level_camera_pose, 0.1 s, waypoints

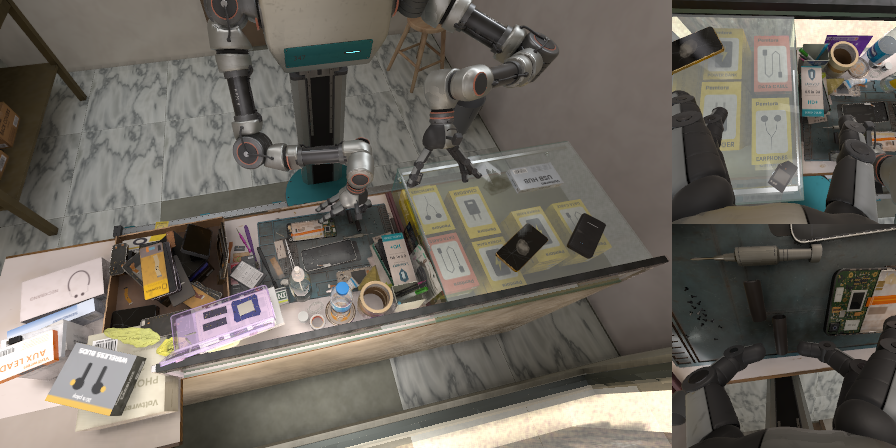R 57 985 591, -10 99 -3, -97 -10 -21, 33, tips 0 -29 129, 23 103 129, 0 21 131, -23 103 129. L 288 729 548, 8 77 -63, -99 0 -12, 126, tips 0 76 145, 23 -99 132, 0 -74 146, -23 -99 132. Base. Camera 1004, 1 87 49, 100 -1 0
R514746398490599497403490479033t500500500i500500500m500500500r500500500 L572682387508577437401500488126t500500500i500500500m500500500r500500500 B500500500

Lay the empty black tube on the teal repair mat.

R513740397494600492404492473026t500506500m500501499 L572682387508578437401500488126t500499499i500496496r500496496
